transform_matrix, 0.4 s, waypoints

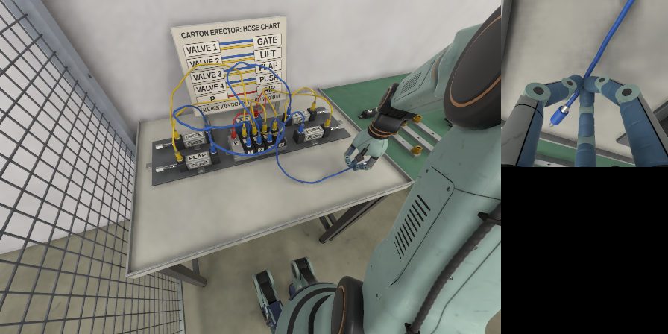R 321 -276 46, 0 0 -100, 100 1 0, 1, tips 0 -10 147, 6 4 146, -4 6 146. Base. Head -17 53. Camera 52 188 553, 58 -18 -80, -29 -96 0
matrix: -0.006 1.000 0.004 0.321 1.000 0.006 -0.002 -0.276 -0.002 0.004 -1.000 0.046; gripper: 0.001; thumb: 0.000 -0.010 0.147; index: 0.006 0.004 0.146; middle: -0.004 0.006 0.146
base: 0.000 0.000 0.000
head: -0.297 0.923

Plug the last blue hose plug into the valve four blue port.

matrix: -0.007 1.000 0.006 0.320 1.000 0.007 -0.003 -0.266 -0.003 0.006 -1.000 0.020; gripper: 0.000; thumb: 0.000 0.003 0.141; index: -0.007 -0.004 0.138; middle: 0.008 -0.004 0.138
